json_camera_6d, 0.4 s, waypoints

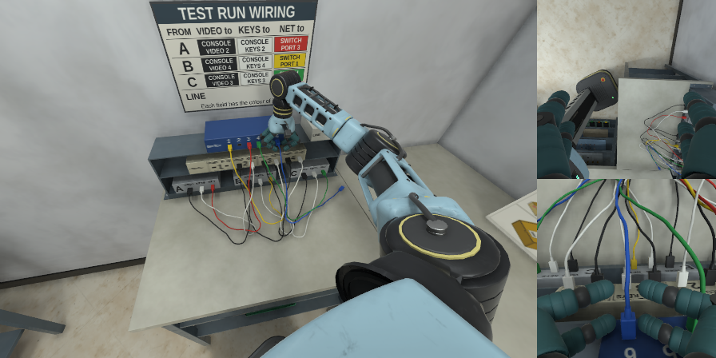R 38 -105 701, -4 71 70, -98 9 -15, 19, tips 19 -18 109, 19 18 109, -19 18 109, -19 -18 109. L -494 -20 120, 0 70 71, -22 -69 69, 112, tips 19 66 131, 19 -66 131, -19 -66 131, -19 66 131. Base. Head -38 45. Camera 646, 0 -71 -71
{"right": {"position": [0.038, -0.105, 0.701], "rotation": [0.168, 0.694, -0.700, -0.985, 0.087, -0.151], "gripper": 0.019, "thumb": [0.019, -0.018, 0.109], "index": [0.019, 0.018, 0.109], "middle": [-0.019, 0.018, 0.109], "ring": [-0.019, -0.018, 0.109]}, "left": {"position": [-0.494, -0.020, 0.120], "rotation": [-0.975, 0.159, -0.156, -0.223, -0.691, 0.687], "gripper": 0.112, "thumb": [0.019, 0.066, 0.131], "index": [0.019, -0.066, 0.131], "middle": [-0.019, -0.066, 0.131], "ring": [-0.019, 0.066, 0.131]}, "base": [0.000, 0.000, 0.000], "head": [-0.664, 0.785]}

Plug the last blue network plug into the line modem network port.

{"right": {"position": [0.051, -0.102, 0.663], "rotation": [0.152, 0.696, -0.701, -0.987, 0.075, -0.139], "gripper": 0.021, "thumb": [0.019, -0.019, 0.109], "index": [0.019, 0.019, 0.109], "middle": [-0.019, 0.019, 0.109], "ring": [-0.019, -0.019, 0.109]}, "left": {"position": [-0.494, -0.020, 0.120], "rotation": [-0.975, 0.160, -0.156, -0.223, -0.691, 0.688], "gripper": 0.112, "thumb": [0.019, 0.066, 0.131], "index": [0.019, -0.066, 0.131], "middle": [-0.019, -0.066, 0.131], "ring": [-0.019, 0.066, 0.131]}, "base": [0.000, 0.000, 0.000], "head": [-0.663, 0.785]}
